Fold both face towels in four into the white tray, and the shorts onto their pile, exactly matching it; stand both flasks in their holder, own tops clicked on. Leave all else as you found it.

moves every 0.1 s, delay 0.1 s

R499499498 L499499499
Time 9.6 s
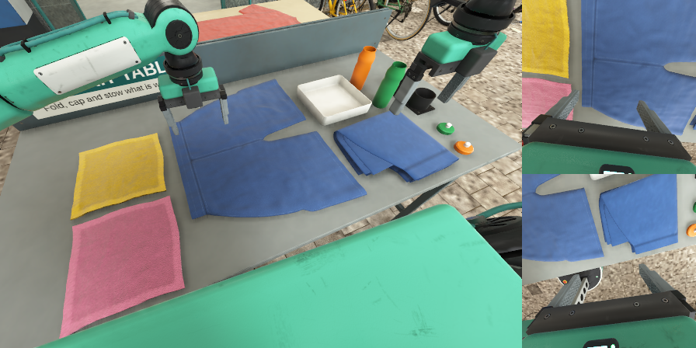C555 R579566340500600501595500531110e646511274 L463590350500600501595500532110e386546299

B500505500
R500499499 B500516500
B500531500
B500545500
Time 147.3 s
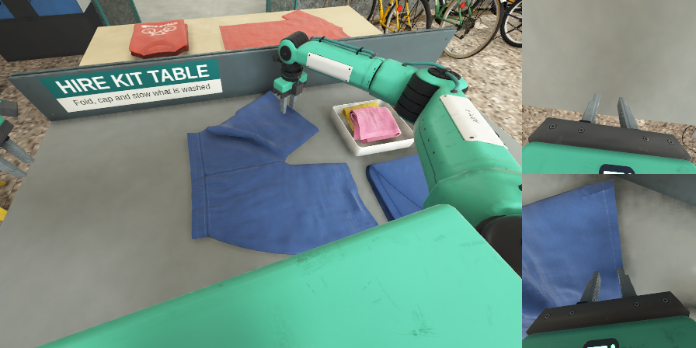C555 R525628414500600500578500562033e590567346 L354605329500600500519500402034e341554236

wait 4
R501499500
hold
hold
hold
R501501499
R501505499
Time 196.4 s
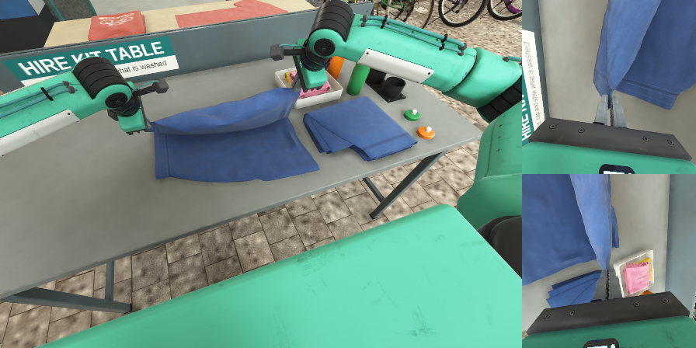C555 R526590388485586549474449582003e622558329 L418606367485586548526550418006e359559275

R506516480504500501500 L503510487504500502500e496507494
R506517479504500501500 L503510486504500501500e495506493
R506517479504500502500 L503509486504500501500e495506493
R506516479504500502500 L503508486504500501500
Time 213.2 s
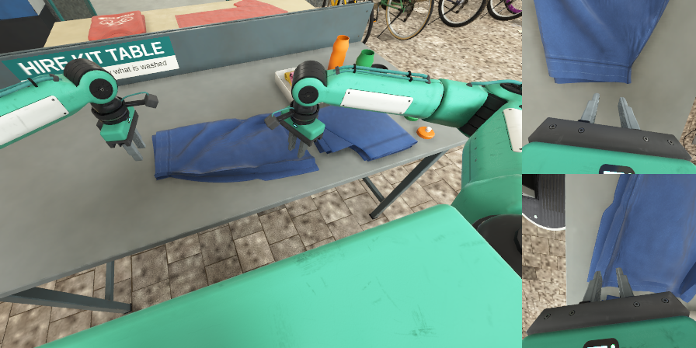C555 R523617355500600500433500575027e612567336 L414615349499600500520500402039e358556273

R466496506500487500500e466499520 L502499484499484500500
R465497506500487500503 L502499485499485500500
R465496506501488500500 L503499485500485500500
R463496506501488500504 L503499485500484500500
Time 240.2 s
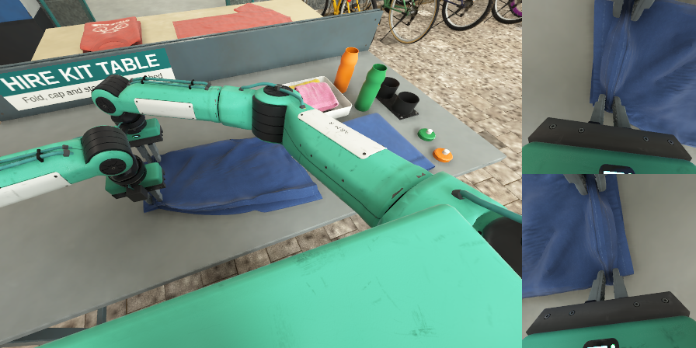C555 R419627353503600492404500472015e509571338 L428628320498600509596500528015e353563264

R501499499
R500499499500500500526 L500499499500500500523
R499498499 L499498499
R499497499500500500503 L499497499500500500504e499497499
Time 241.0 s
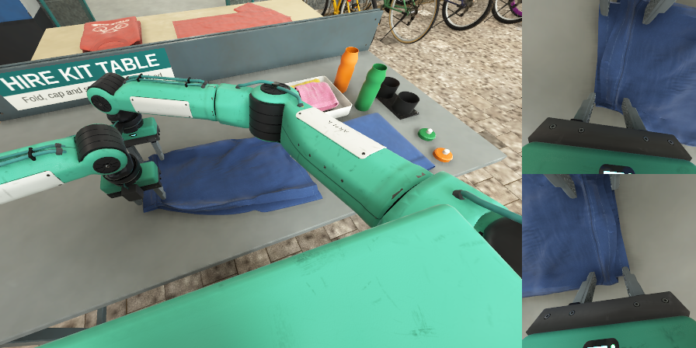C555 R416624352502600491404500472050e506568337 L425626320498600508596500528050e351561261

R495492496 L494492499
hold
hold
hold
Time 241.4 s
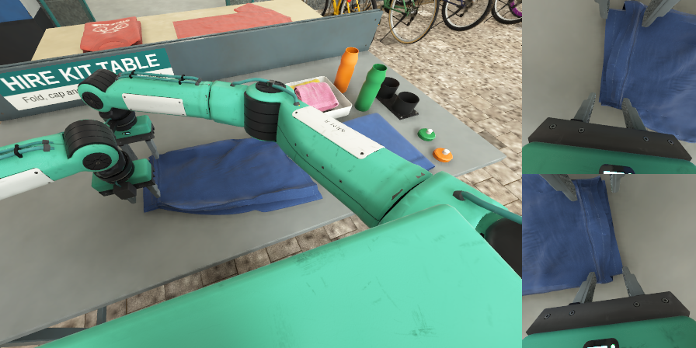C555 R415623351502600491404500472050e505568336 L424624320498600508596500528050e351560260

R500500498501500499506 L502500500500500499500
R500501497501499498517 L502501501501500497503
R500502496501499497500 L501503502502500496500
R500504496501500496504 L502504502502499495500
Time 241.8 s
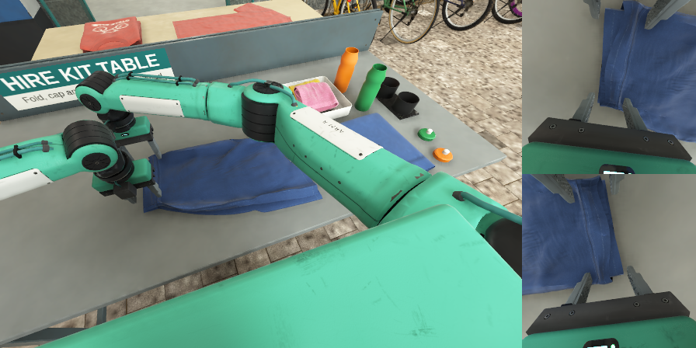C555 R414623351505600492404503471067e503567335 L424625320502600510596496528053e350561259

R500505497502500496500 L502505501501499496500
R501505498 L502505500501500497500
R502505499500500499500 L502505500
R502505499 L502506500
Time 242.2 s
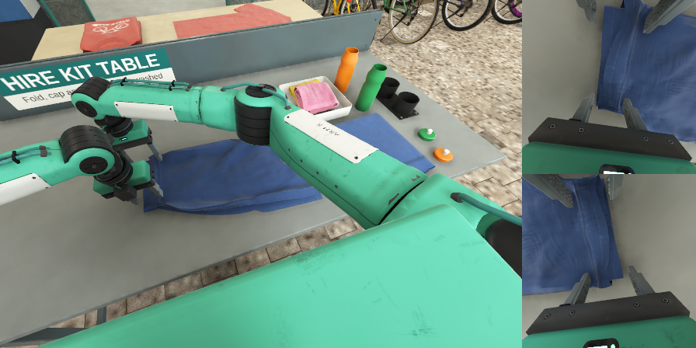C555 R414626350509599494404507471071e501568333 L424627321506599511596491528053e349563257

R501505499 L501506500
R501505499 L501505499
R501504499 L501503499
L501502499
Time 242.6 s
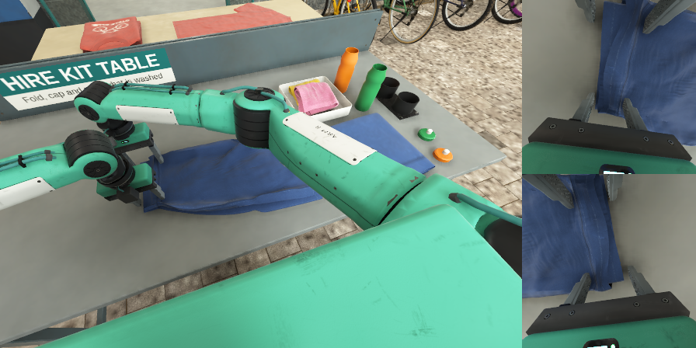C555 R414629350509599493404507471071e500569333 L424630321506599511596491528053e350564257

R502500500
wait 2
R501499499
hold
R501501499 L502501500
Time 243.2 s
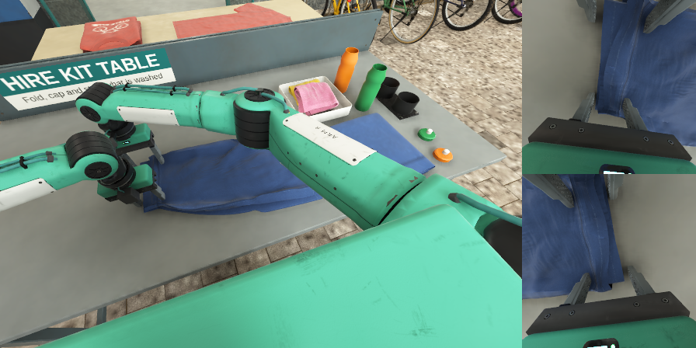C555 R414629350509599493404507471071e500569333 L424630321506599511596491528053e349564257

R502503499 L502504500
R502505499 L502506500
R502504499 L501505500
R502504499 L501505500
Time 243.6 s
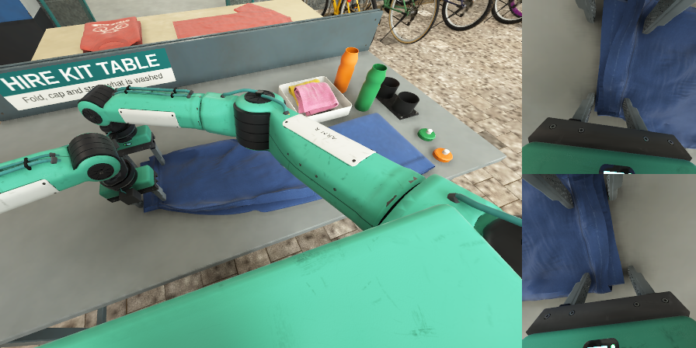C554 R414631350509599494404507472071e500570333 L424632321506599511596491528053e350565257

hold
L501504500
R502503499500500499500 L501503500
hold
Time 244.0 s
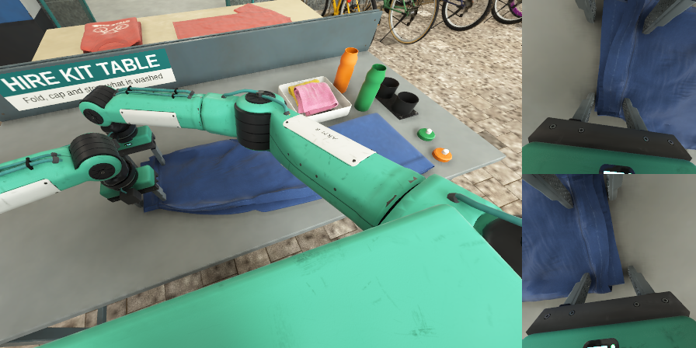C554 R414631350508599494404506472071e500571333 L424632321505599511596492528053e350565258

hold
R503503499500500499485 L502503500500500499490
R507503500 L505503501500500500500
R511502502500500499477 L508503502500500500490
R514502503500500498500 L510502502501500498490
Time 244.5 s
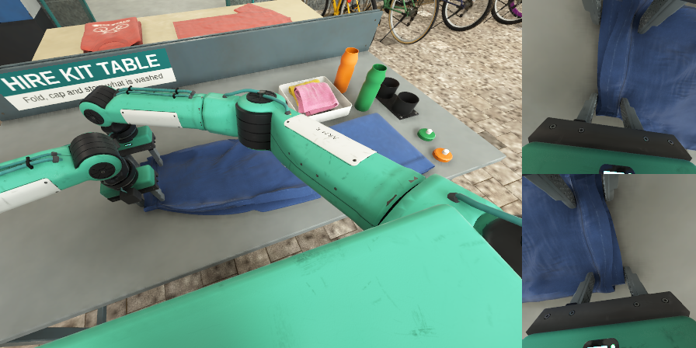C554 R415631350508600494404506472046e503571335 L426632322505599511596492528035e351565259

R512502502500500496490 L508502502501500496490
R510502502501500494490 L507502501502500495490
R509502502502500492490 L506502501502500493490
R510502502503500490490 L507502501502500492490
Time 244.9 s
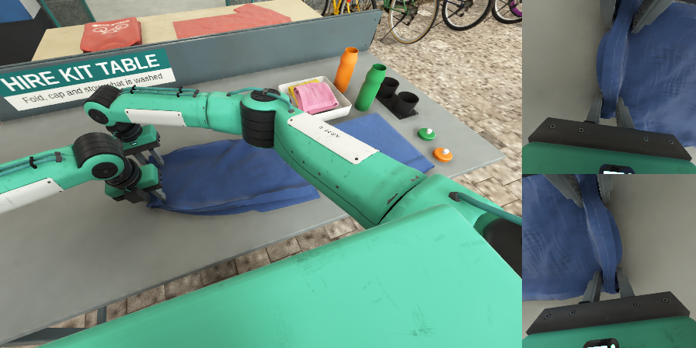C554 R419631351515599496405513472021e502570334 L428632322511599513595486528017e350567257

R508502502503500492490 L505502501502500493492
R506502502501500495490 L504503500501500496492
R504502501500500498493 L503503500500500499494
R503503501500500500494 L502503500500500500495
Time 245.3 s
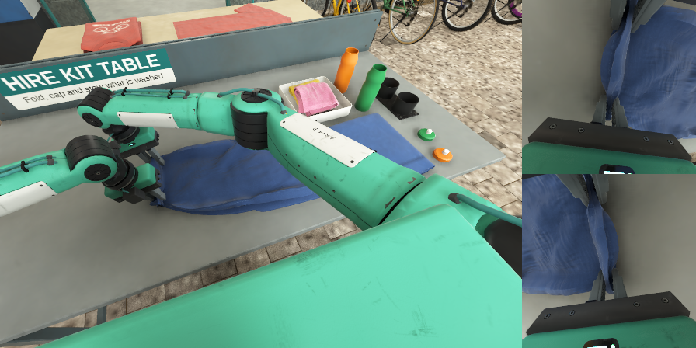C554 R421630352524597498407522472012e499569332 L429632323519597515593477527008e349568255

R502503501500500500494 L501503499
hold
hold
hold
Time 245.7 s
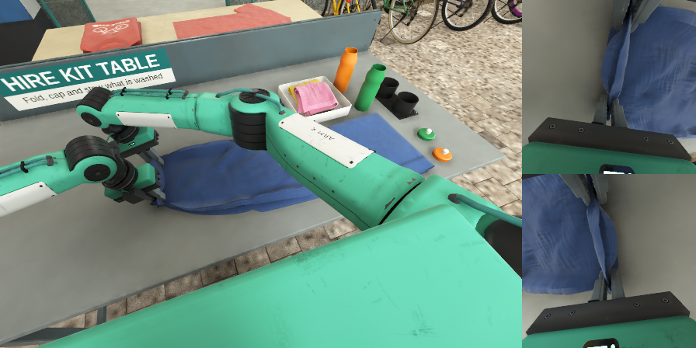C554 R421630352524597498407523472008e498569332 L429632323519597515593477527008e349568255

hold
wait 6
R502498500500500502500 L502497499499500502500
R504491501500500503500 L503491500499500503500
R506483502499501504500 L506483501499500503500
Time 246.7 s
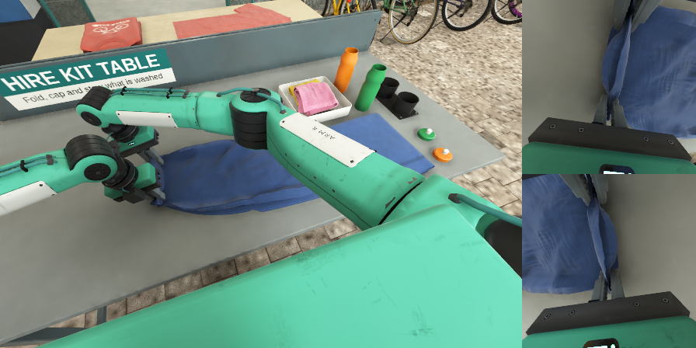C555 R422629352523597498406521472007e500568333 L430630323517597514594479528008e350567256

R508477501499501505500 L508476500499500504500
R509474501499500505500 L509474500498501504500
R511475502499500504500 L510476502498501504500
R512477503499500504500 L512477504499500504500
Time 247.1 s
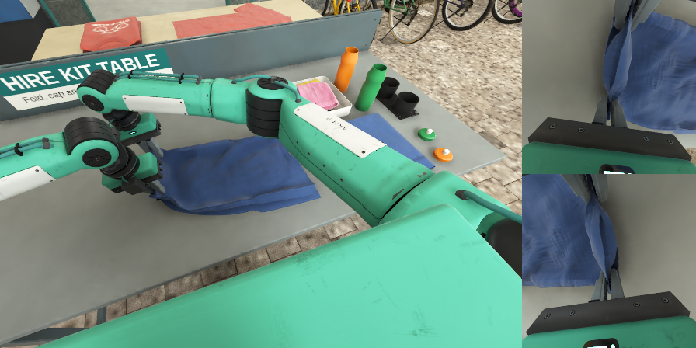C555 R425619353517599497405515472007e508565339 L433620324512599512595485528008e352562262

R514478503499500504500 L513478504499500504500
R516478503499500503500 L515478503499500504500e512487521
R517479504498500503500 L517479503499500504500e513484522
R517480504498500504500e520492510 L517479504499500503500e514486523
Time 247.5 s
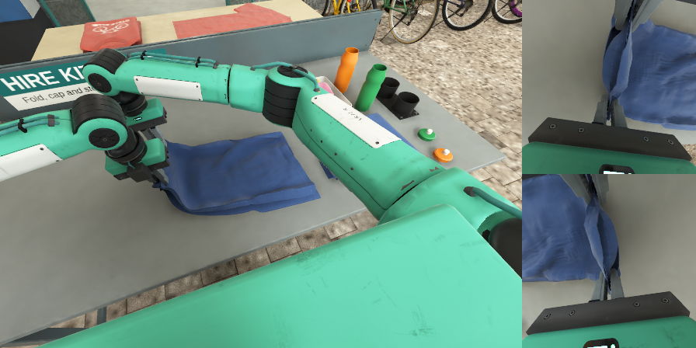C555 R431610354511599495405510472007e517563343 L439611325506599511596491528008e357557270

R518480505499500504500 L517480505499500503500
R518480505499500503500 L517480505499500504500
R517481504498500503500 L518481505499500504500
R517481504498500504500 L518481504499500504500
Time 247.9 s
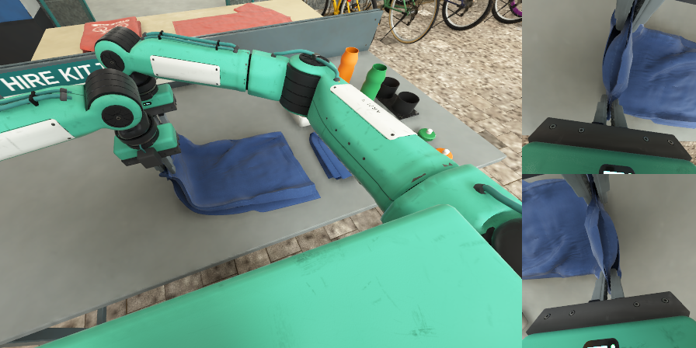C555 R438602357506600493404504472007e526560347 L446603328501600509596496528008e363551279

R518482504499500505500 L518482504499500505500
R519482505499500505500 L519482505498500505500
R520483505498500504500 L519483505498500505500
R520483505498500504500 L519483506499500505500
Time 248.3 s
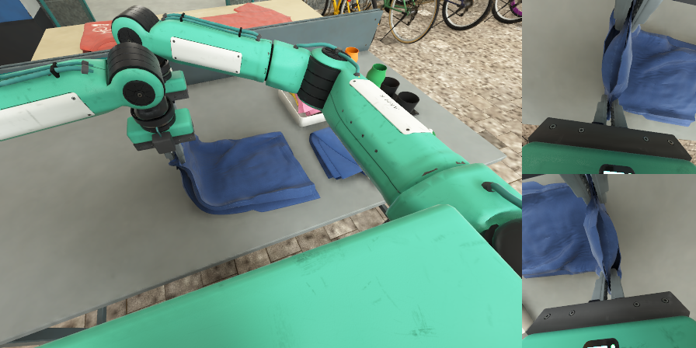C555 R445594359499600491404497472007e536559350 L453596330495600507596503528008e372545288

R519484505499500505500 L519484505499500504500
R517485505499500504500 L518486504499501504500
R515488504499500503500 L516488504499501504500
R512491502499500503500 L512491503
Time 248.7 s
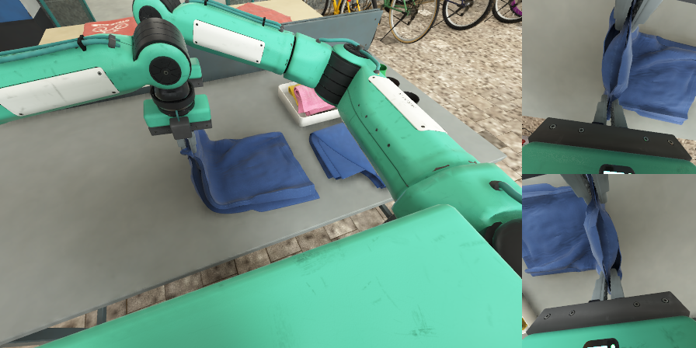C555 R452588361494599490404491472007e544558352 L461590332489599505596510528008e381541295

R509494501 L508494502500500501500
L504496500500500501500
hold
R500499499
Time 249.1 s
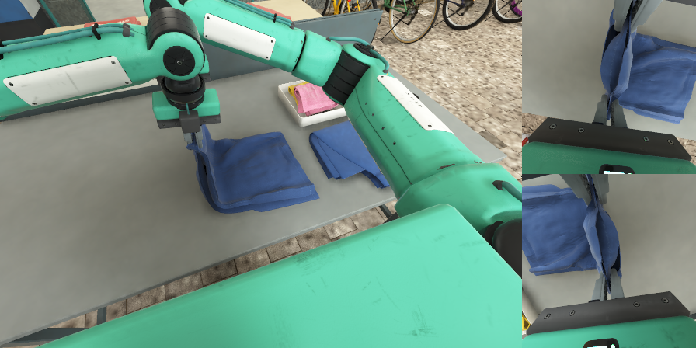C555 R455587362492599489405489472007e547558352 L463588333487599505596511528008e384539296

hold
hold
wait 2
B500494500
B500482500
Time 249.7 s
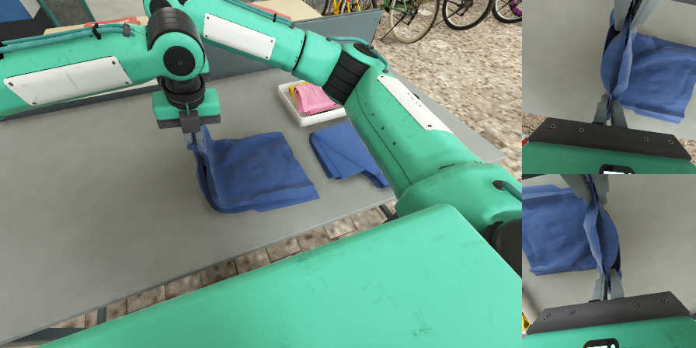C555 R455587362492599489405490472007e548558352 L463588333488599505596511527008e384539297

B500466500
B500454500
B500446500
B500444500
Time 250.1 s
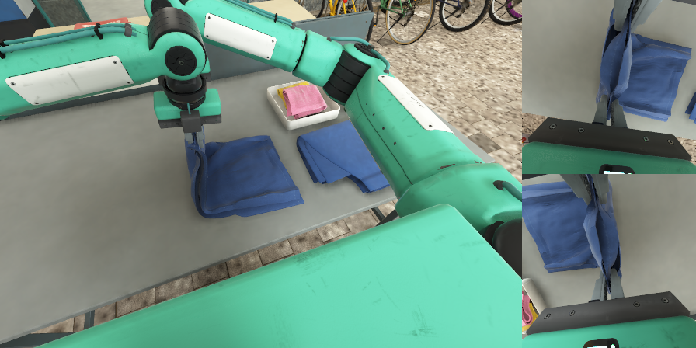C555 R455587362492599489405489472007e547558352 L463588333487599505596511527008e384539297

B500449500
B500459500
R497498498500500500500 B500473500
B500488500
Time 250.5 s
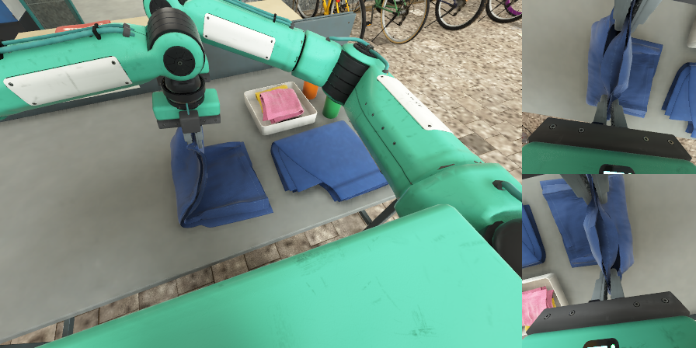C555 R454587362492599489405489472007e545558352 L462588333487599505595511527008e382539296

hold
hold
hold
hold
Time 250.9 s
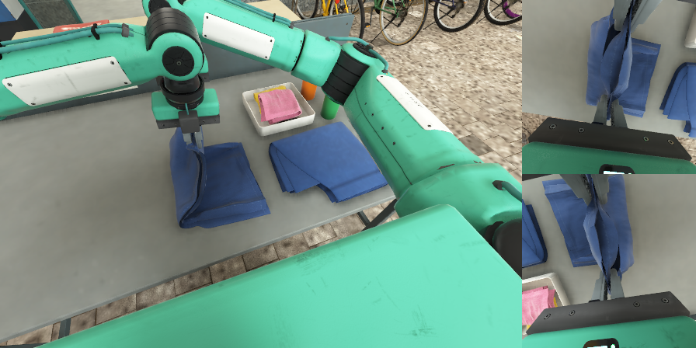C555 R455587362492599489405489472007e548558352 L463588333488599505596511528008e384539297

hold
hold
hold
hold
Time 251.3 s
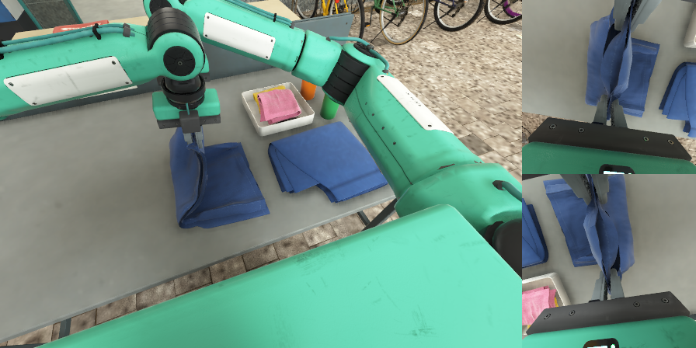C555 R455587362492599489405489472007e547558352 L463588333487599505596511527008e384539296

hold
hold
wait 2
R504502500500500502500 L504502500500500502500
R507506501499500503500 L508506501499499503500
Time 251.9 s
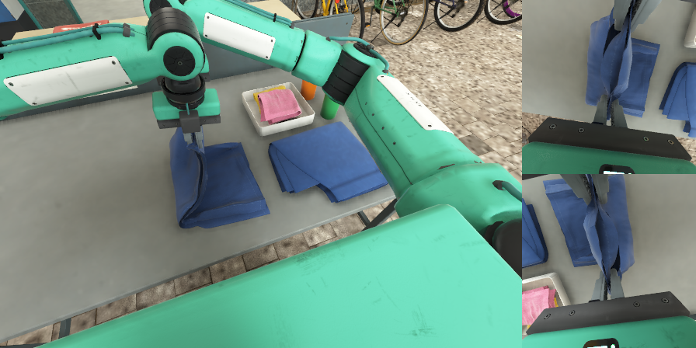C555 R455587362491599489405488472007e548559352 L463589333487599505595512528008e385539297

R512509503498499504500 L513509503498499505500e517493510
R513512503498499506500 L514512504498499506500e522487511
R514513503498499507500 L515512504499499506500e525490512
R514513503498499506500 L515513504499499506500e526498513
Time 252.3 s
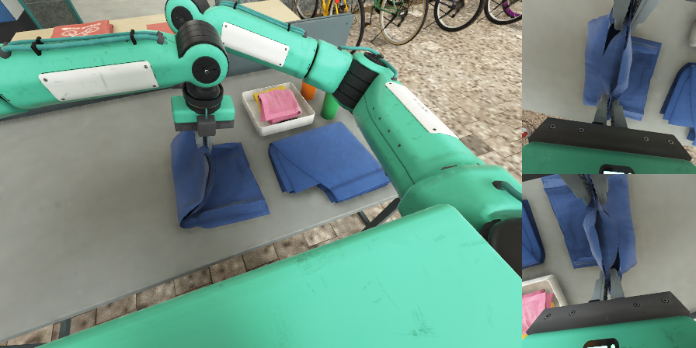C555 R460592364484598486406480471007e556564352 L469594335479598502594520529008e393536301

R514512504498499506500 L515513504498499506500
R514514503498499506500 L515513504498499507500
R514514503498499506500 L515513503498499507500e529497511
R513513503498499506500 L515513503499499506500e527490508
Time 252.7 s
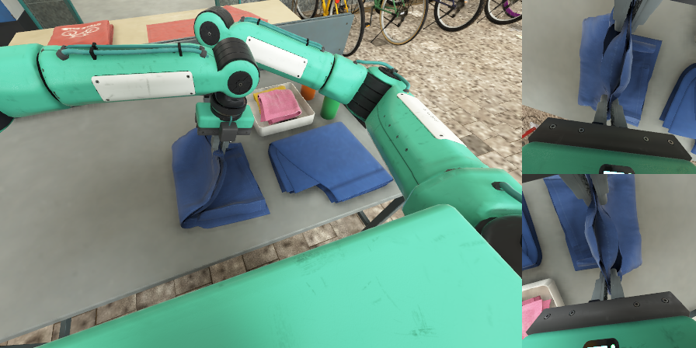C555 R466599365475595483409471470007e566571351 L475600337469595499591530529008e405536306

R513513503498500506500 L514513504499500505500e527495508
R513513503498500506500 L513513504498500505500e525503508
R512514503498500506500 L513513503498500505500
R513514504498500506500 L513514503499500506500
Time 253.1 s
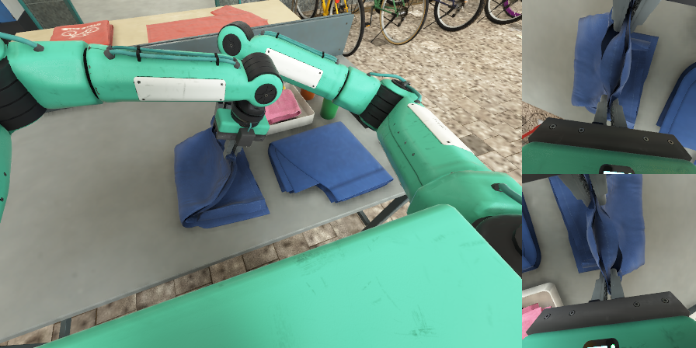C555 R471605367467592480412463471007e574577348 L481606339462592496588537529008e416535310

R513513503498500505500 L514514504499500506500
R513514503498500505500 L514514504498500505500
R512515503498500506500 L513514503498500505500
R512514503498500506500 L512514503499500505500
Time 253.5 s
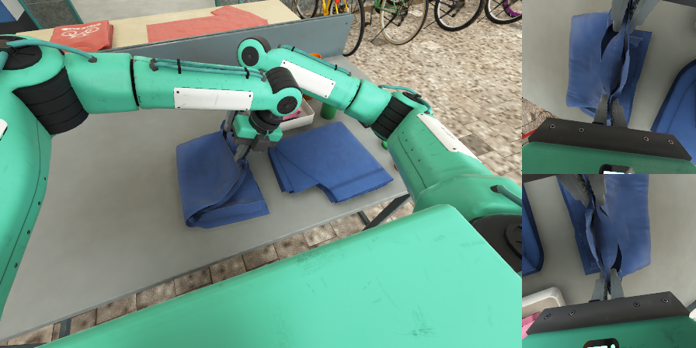C555 R477611370460589478415455472007e582582345 L487612341454589494585545528007e427540312

R512514503498500505500 L512515503499500505500
R512515503499500505500 L512515503499500505500
R511515503499500505500 L512515503499500505500
R511514503498500504500 L511515503499501505500
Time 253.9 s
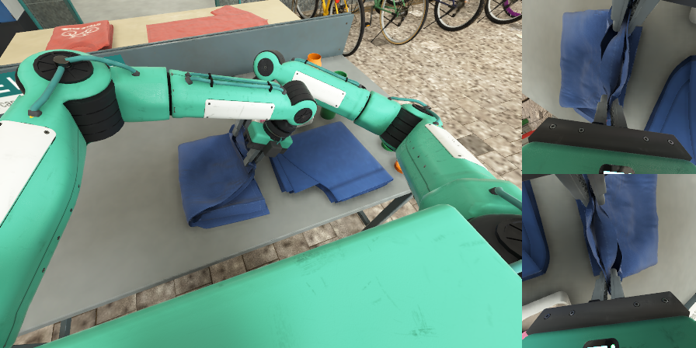C555 R482618371453585476419448473007e589587341 L492619343448585492581552527007e438545314

R510513502498500504500 L510513503499501504500
R508511501499500503500 L508511502499500503500
R506509501500500502500 L506509501
R504505501500500502500 L504506500500500501500
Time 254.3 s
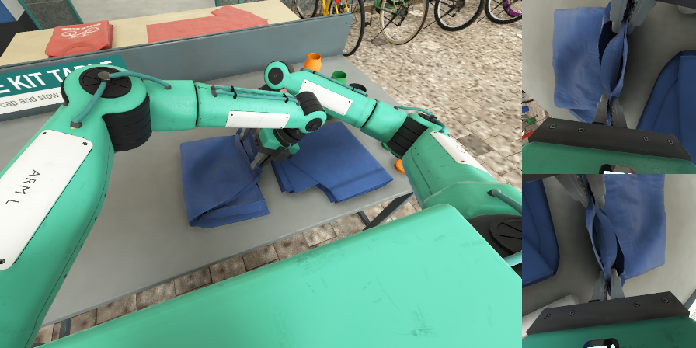C555 R486623373449582474422444474007e592590338 L496625344444582491578557526007e445550313

hold
hold
hold
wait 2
R499499499
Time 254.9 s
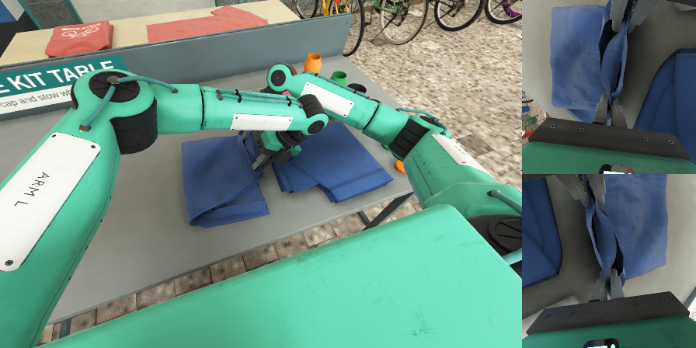C555 R487624373448582474422443474007e593591338 L496626344443582491578557526007e446550313

L499500499
R499499498
hold
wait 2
R501499500 L503498499
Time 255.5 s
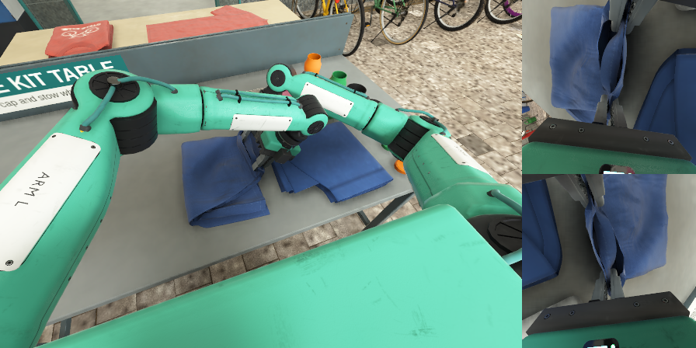C555 R486624373448582474422443474007e593591338 L496626344443582491578557526007e446550313

R503498500500500500504 L506498500500500500503
R504498500 L507498501
R504497500500500500512 L505498501500500500510e509498499
R503497500 L504497500
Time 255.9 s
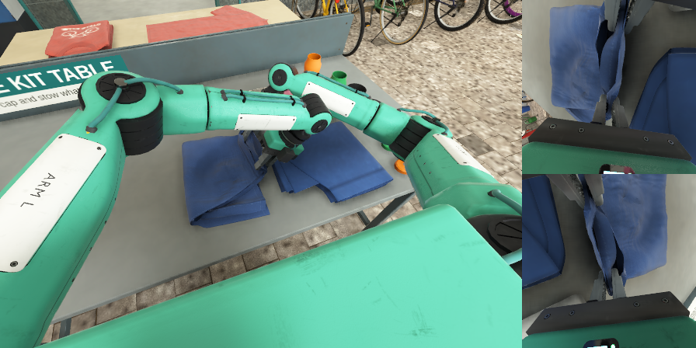C555 R488624373448582474422443474021e594591337 L499626345443582490578557525021e449551313

R502497500500500500511 L503497500500500500511
R502498499 L502498499
R502497500 L501497499
hold
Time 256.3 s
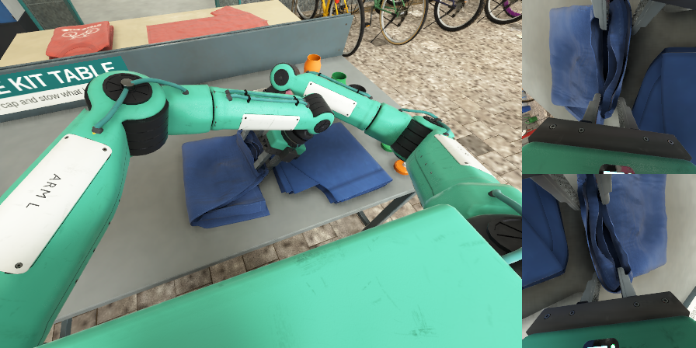C555 R489624373448581474422443475032e595590337 L500625345443582490578557525032e451551313

hold
hold
hold
R505491500501500498500 L505492501501500498500
R510483502502500496500 L510484502502500496500
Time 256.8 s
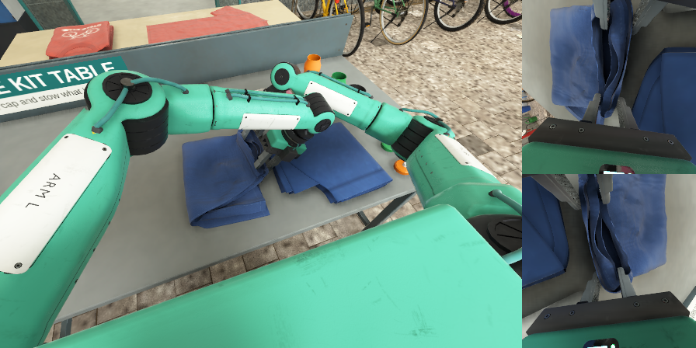C555 R490623374449582474422443474032e595590337 L501624345444582491579556526032e451550313

R512477502503500493500 L512478502503500494500
R509477500503500491509 L509477500503500492509
R500478498503500490500 L499478496503500490500
R491482494503500489513 L489482491504500489507
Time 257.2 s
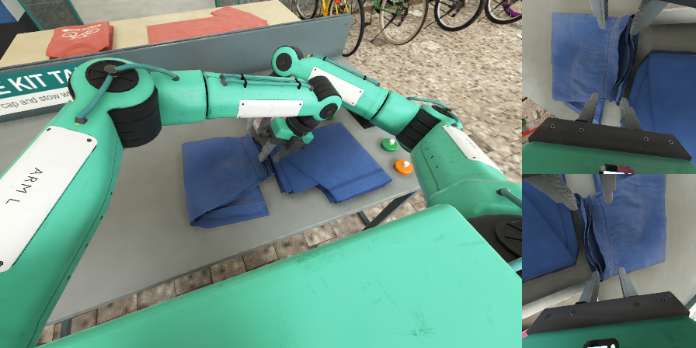C555 R493614374459588478416454472041e594583340 L504615346454588494584546528041e445545313

R482484490504500488500 L479483485504500489500
R477486488504500488507e470484516 L474485480504500488507e446487496
R473488486504500488500e465484516 L470487477504500488500
R472491485504500488504 L469490476503500489505
